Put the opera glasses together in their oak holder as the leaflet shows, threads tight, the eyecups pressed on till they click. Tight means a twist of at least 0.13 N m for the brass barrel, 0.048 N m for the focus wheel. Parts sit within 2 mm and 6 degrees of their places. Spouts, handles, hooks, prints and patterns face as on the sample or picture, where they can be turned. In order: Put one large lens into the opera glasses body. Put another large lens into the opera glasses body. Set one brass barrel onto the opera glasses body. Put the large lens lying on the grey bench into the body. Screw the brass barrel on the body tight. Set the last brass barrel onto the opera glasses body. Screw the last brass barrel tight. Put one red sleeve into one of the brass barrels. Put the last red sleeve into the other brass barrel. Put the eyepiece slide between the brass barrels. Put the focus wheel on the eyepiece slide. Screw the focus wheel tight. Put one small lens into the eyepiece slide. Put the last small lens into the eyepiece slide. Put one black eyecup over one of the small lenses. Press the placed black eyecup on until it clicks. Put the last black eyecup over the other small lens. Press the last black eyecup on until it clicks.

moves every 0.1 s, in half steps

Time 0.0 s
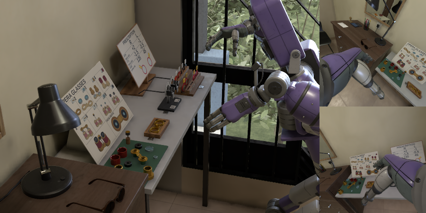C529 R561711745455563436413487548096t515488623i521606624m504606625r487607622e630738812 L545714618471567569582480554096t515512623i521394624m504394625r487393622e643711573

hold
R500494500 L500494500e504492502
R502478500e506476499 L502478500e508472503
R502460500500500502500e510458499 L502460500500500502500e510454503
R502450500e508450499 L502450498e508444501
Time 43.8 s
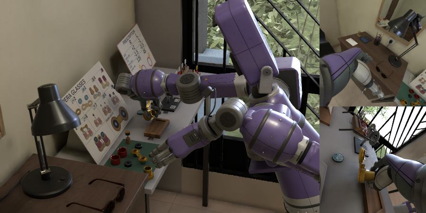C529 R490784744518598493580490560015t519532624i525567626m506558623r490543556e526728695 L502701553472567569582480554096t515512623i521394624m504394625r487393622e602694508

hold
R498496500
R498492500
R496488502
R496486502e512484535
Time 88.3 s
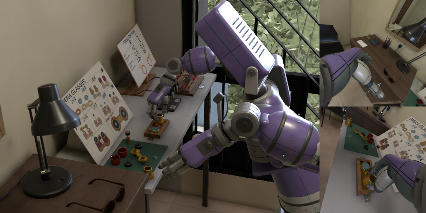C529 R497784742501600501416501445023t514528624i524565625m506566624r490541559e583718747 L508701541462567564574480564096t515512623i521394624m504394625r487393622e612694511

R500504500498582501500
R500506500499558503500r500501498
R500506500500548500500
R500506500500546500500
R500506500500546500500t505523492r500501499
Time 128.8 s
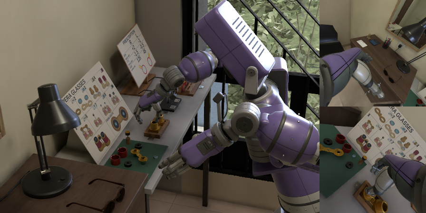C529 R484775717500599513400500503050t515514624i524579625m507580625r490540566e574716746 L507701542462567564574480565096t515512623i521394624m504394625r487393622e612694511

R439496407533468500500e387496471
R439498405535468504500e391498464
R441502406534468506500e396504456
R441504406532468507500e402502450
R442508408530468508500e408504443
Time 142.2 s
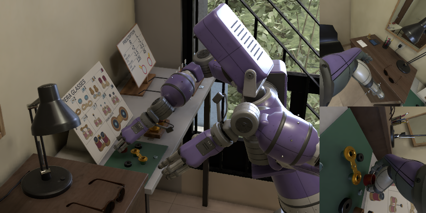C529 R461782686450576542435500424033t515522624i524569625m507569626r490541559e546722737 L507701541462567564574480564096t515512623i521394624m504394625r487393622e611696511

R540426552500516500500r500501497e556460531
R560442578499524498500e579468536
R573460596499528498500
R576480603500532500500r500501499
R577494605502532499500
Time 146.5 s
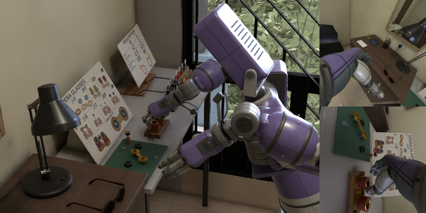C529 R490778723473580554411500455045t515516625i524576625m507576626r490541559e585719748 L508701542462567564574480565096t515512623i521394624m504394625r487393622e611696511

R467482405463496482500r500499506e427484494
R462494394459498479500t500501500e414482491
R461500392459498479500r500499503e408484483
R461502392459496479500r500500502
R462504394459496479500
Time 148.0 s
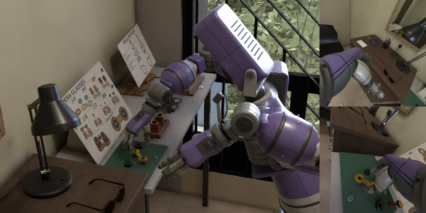C529 R476780677500600499413500451042t515518625i524575625m507575626r490540566e551716739 L507701541462567564574480565096t515512623i521394624m504394625r487393622e611696511

R500512500t500505500i500495500
R498518501i500498500m500498499e494502496
R498528501t500508498i500496499m499496498r500500498e491502495
R500534500t500501500i500499500m500498500r501500500
R500532500t500504500i500497500m500497500r500500499
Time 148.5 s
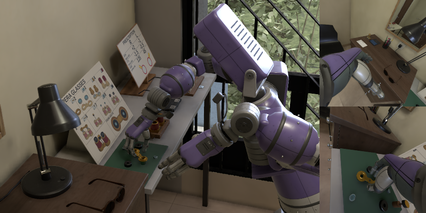C529 R476786677500600499413500451030t515525624i524570625m506569625r490540565e549718739 L507701541462567564574480565096t515512623i521394624m504394625r487393622e611696511

R500522500t500497501i500500501m500501501r500500501
hold
R500504500i500501500
Rt500499500
hold
Rt500504500i500496500m500497500
Rt500506500i500495500m500495500
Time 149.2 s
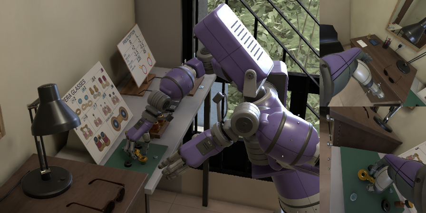C529 R475788677500600499413500451029t515525625i524568626m506569626r490540566e549719738 L507701541462567564574480565096t515512623i521394624m504394625r487393622e611696511

Ri500494500m500495500
Rt500505500i500494500m500494500
Rt500505500i500494500m500494500
Ri500494500m500494500
Rt500505500i500494500m500494500
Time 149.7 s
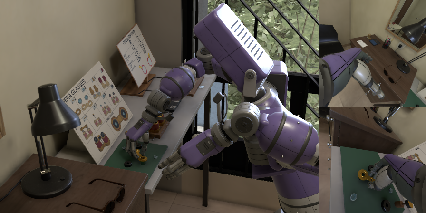C529 R475788677500600499413500451014t515531625i524560626m506560626r490540566e549719738 L507701541462567564574480565096t515512623i521394624m504394625r487393622e611696511

Rt500501500i500498500m500499500
Rt500507498i499497498m500498498r500500499
Rt501513496i498495498m500495497r500500497
R500498500t501516494i498493497m500493496
R500488500t501514495r500500497
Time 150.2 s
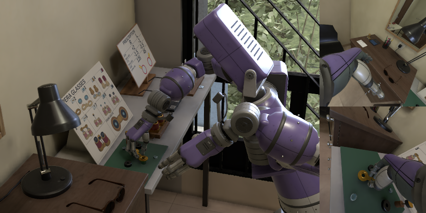C529 R476788677500600499413500451010t516534624i523559625m507560625r490540563e549719738 L507701541462567564574480565096t515512623i521394624m504394625r487393622e611696511

R501472502t500510497i500494498m499494497r500500497
R504448514500504500500i500495499m499494498
R509428529500512500500r500500497
R519426560502526499500
R527442587502538499500t501512496i499495498m500493497r500501497
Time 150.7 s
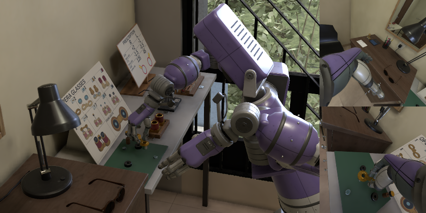C529 R478774685500600500408500462011t515533624i524558626m506560625r490541559e556715742 L507701541462567564574480564096t515512623i521394624m504394625r487393622e611696511

R533460606500544500500t501513496i499494498m500492497r500501497
R536476616500548500500t501515496e589496525
R536488616500548500500r500501498
R535494614500548500500
R536500611499548498500m499491496r500502499
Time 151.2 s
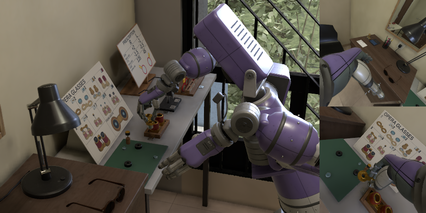C529 R487769714499600499400499503010t515534625i524558625m507560626r490542556e578715747 L507701541462567564574480564096t515512623i521394624m504394625r487393622e611696511

R533506610501548497500
R530512598502542499500
R525518583502536499500
R516522550500522500500
R506522523500510500500t501510497i499496498m499493497
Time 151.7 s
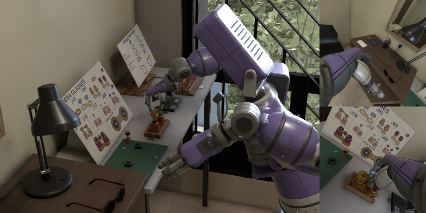C529 R493773734500600499406500533010t515534625i524558625m506560626r490544555e589717748 L507701542462567564574480564096t515512623i521394624m504394625r487393622e611696511

R503516505
hold
Rm500494497
hold
hold
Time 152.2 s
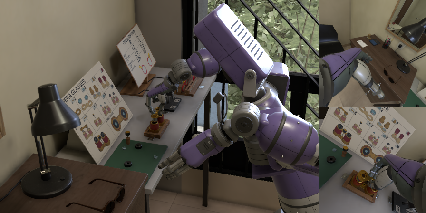C529 R494774735500600499406500533011t515533625i524558625m506560625r490544555e589717748 L507701541462567564574480565096t515512623i521394624m504394625r487393622e611696511

R498500501501504502500
R497502499501508502500
R499504498500510500500
R499504498500510500500
R500508500
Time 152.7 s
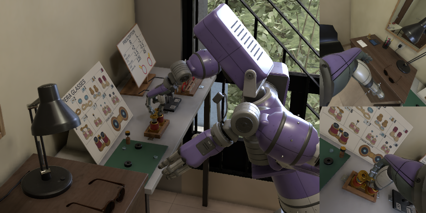C529 R493775734499600500408499540011t515533625i524558625m506560625r490544555e588717748 L507701541462567564574480565096t515512623i521394624m504394625r487393622e611696511

R500510500
R500512500
R500510500
R500512500
R500510500
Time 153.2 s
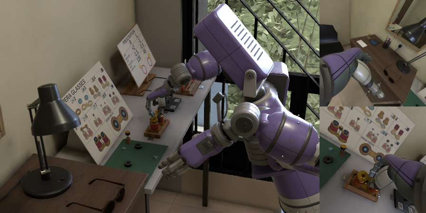C529 R493778734499600500408499540011t516533625i524558625m506559625r490544555e588718748 L507701541462567564574480565096t515512623i521394624m504394625r487393622e611696511

R500510500
R500510500
R500512500
R500510500
R500506500
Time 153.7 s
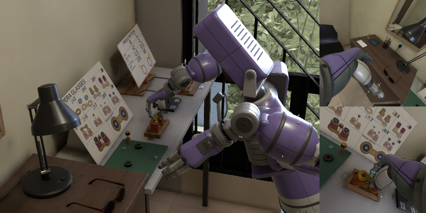C529 R493781734499600500408499540011t516533625i524558625m506559625r490544555e587718748 L507701541462567564574480565096t515512623i521394624m504394625r487393622e611696511

hold
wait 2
Rt500506498i500498499m500497499
R500500500500498500500t501500500i500499500m500499500
R500498500t500499500i500501500m500501500
R500496500500496500500t500499500i500502500m500502500
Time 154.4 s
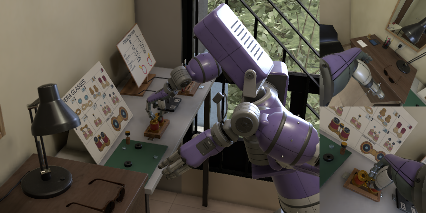C529 R493781734499600500408499539013t516531625i524559625m506560625r490544555e587718748 L507701541462567564574480565096t515512623i521394624m504394625r487393622e611696511

R500488500t500498500i500503500m500503500
R497480499500498500500t500498500i500503500m500503500
R489472490500490500500t500494500i500507500m500506500r500498504
R477470480500476500500r500499505
R464474466500460500500t499497499r500499505
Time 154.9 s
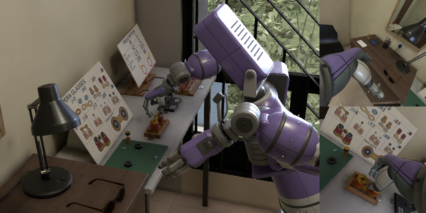C529 R491776733499600500405499531025t516526625i524566625m506566625r490542559e587717748 L507701541462567564574480565096t515512623i521394624m504394625r487393622e611696511

R453482456502450499500r500499505e454486501
R447488452502444499500r500499505
R443488449500440500500r500499504
R445494448499440498500r500499503
R446494450500440500500
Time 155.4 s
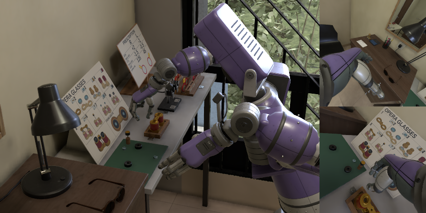C529 R478772720501600500402500482027t515526624i524567625m506567625r490541565e573715746 L507701541462567564574480565096t515512623i521394624m504394625r487393622e611696511

R447494452500442500500
R448496454500444500500
R454500457500450500500
R464504466501460502500
R476508476501474502500
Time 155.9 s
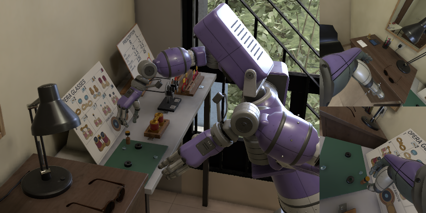C529 R466772709500600500419501441027t515526624i524567625m506567625r490540566e555715741 L507701541462567564574480565096t515512623i521394624m504394625r487393622e611696511

R487510486500484500500e473500488
R493506494
hold
hold
hold
R503506501
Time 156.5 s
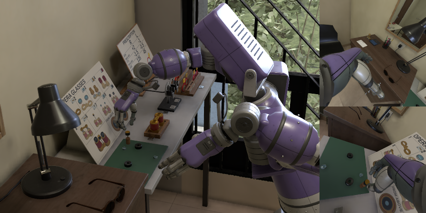C529 R464773707500600500424501436027t515526624i524567625m506567625r490540566e552715740 L507701541462567564574480565096t515512623i521394624m504394625r487393622e611696511

R503516501
R501528502500498500500
R500534500
R500530500
R500520500
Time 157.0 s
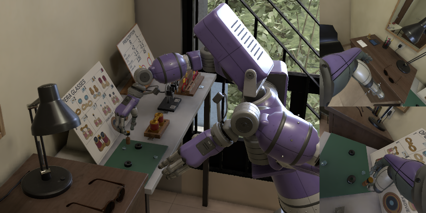C529 R464779707501600500424501435027t515526624i524567625m506567625r490540566e552718740 L507701541462567564574480565096t515512623i521394624m504394625r487393622e611696511

R500510500
R500504500
hold
hold
Rt500504500i499496500m500495500
hold
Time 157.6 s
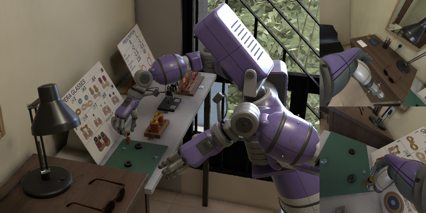C529 R464781708500600500424501435023t515527624i524566625m506565625r490540566e552719740 L507701541462567564574480565096t515512623i521394624m504394625r487393622e611696511

Ri500496500m500495500
Rt500503500i500496500m500495499
Rt500503500i500496500m500495500
Ri500496500m500495500
Rt500503500i500496500m500501500
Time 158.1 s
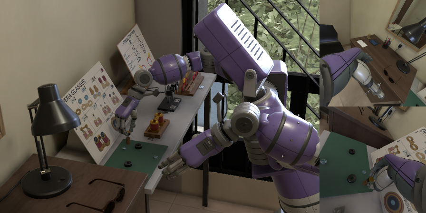C529 R464781708500600500424500435014t515531624i524560625m507559626r490540566e552718740 L507701541462567564574480565096t515512623i521394624m504394625r487393622e611696511

Rt500499500i500499500m500499499
Rt500504499i499499499m500497498r500500499
Rt501507498i499497499m500494498r500500497
R500494500
R500482500r500500497
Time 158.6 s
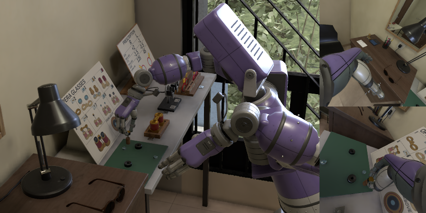C529 R464780708501600500424501435013t515532624i523560625m507558625r490540563e552718740 L507701541462567564574480565096t515512623i521394624m504394625r487393622e611696511

R503464503501496502500r500500497
R510446508501488502500t500507498m499496499
R523444522500474500500r500500497
R540454539499454498500
R552470551499438498500r500501497e511496504
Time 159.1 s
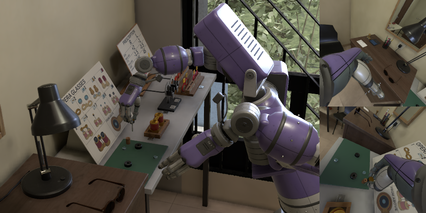C529 R469769712500600501437500423012t515532624i523560625m506558626r490540560e554716741 L507701541462567564574480564096t515512623i521394624m504394625r487393622e611696511

R556478555500432500500t500508498i499496498e503496501
R556482554500432500500t500509497i499495498m500495497r500501498e495496498
R556482554499432498500t500510497r500501498e490496493
R557486553499430498500m500494498e483496492
R555486552500432500500m500495498r500501499
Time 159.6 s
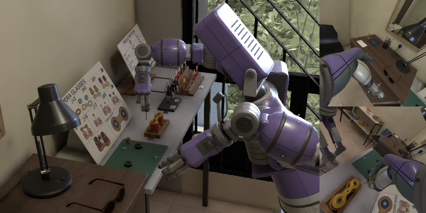C529 R484764727499600499497499400012t515532624i523559625m506558625r490542556e554715741 L507701541462567564574480565096t515512623i521394624m504394625r487393622e612696511

R553492548501436497500
R547494544501444497500
R533502533501458497500
R520512519502474499500
R510516508
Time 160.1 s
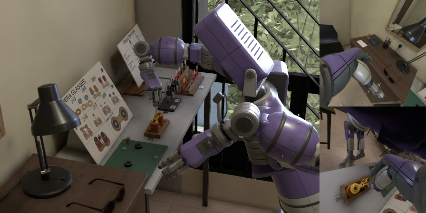C529 R493764735499600500534500406012t515532624i523559625m506558625r490543556e551715739 L507701541462567564574480565096t515512623i521394624m504394625r487393622e612696511

R503510503502496499500t500506498i500497499m500496498
hold
hold
Rt500507499m500496499
R499500498
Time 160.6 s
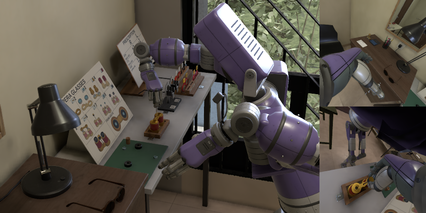C529 R494765735500600500535500406012t515532624i524559625m507558625r490543556e551716739 L507701541462567564574480565096t515512623i521394624m504394625r487393622e612696511

R498502496
R497504495
R497506495
R497506495
R499504494
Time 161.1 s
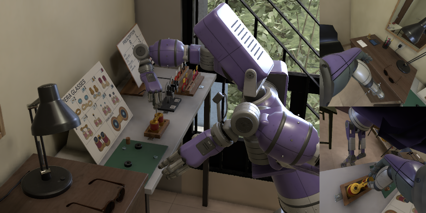C529 R493766734500600500535500406012t515532624i524559625m507558626r490543556e551716739 L507701541462567564574480565096t515512623i521394624m504394625r487393622e612696511

R500506496
R499508498
R500512500
R500512500
R500512500
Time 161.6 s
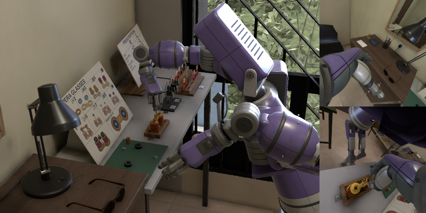C529 R493768734499600500535500406012t515532624i524559625m507558626r490543556e551717739 L507701541462567564574480565096t515512623i521394624m504394625r487393622e612696511

R500500500t501509497
Rm499496498
hold
Ri499496499m499495498
Rt500508498
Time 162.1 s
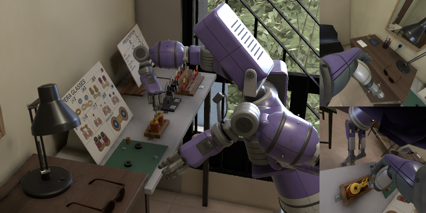C529 R493768734500600500535500406012t515532624i524560625m506558625r490543556e551717739 L507701541462567564574480565096t515512623i521394624m504394625r487393622e611696511

hold
Rt500506498i499497499m500496498
R498500501499500498500
hold
R500506500t500507498
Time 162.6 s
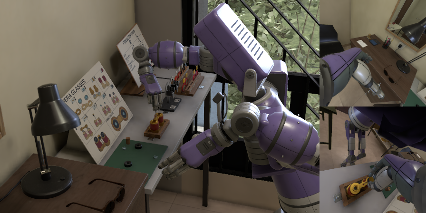C529 R493768734500600500535500406012t515532624i523559625m506558625r490543556e550717739 L507701541462567564574480565096t515512623i521394624m504394625r487393622e612696511

R502510499
R500500500
Rt501508498i500497499
hold
hold
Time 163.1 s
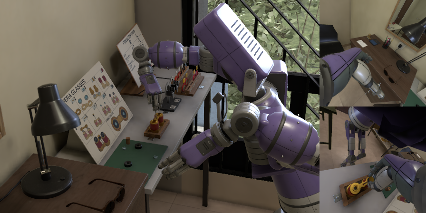C529 R493768734500600500535500406012t515532624i524559625m506558625r490543556e550717739 L507701542462567564574480565096t515512623i521394624m504394625r487393622e611696511

hold
hold
R500498500t500507499
R500496500
R501494502502500499500
R502496504
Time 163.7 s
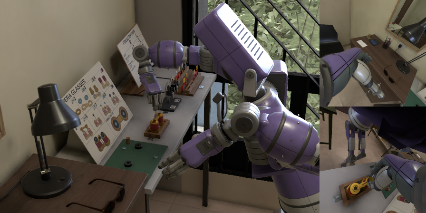C529 R493767734501600500535500406012t515532624i524559625m506558625r490543556e550717739 L507701541462567564574480565096t515512623i521394624m504394625r487393622e612696511

R502498504
R502500504
hold
hold
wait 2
R500502500
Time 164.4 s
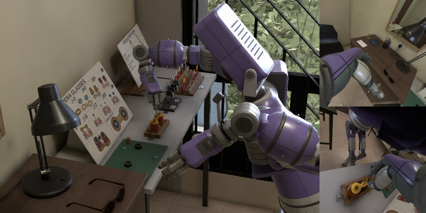C529 R493767734501600501535500406012t515532624i524559625m506558625r490543556e550717739 L507701541462567564574480565096t515512623i521394624m504394625r487393622e612696511

R500504500499500503500
R500508500
R500510500
R500510500
R500498500t500509497
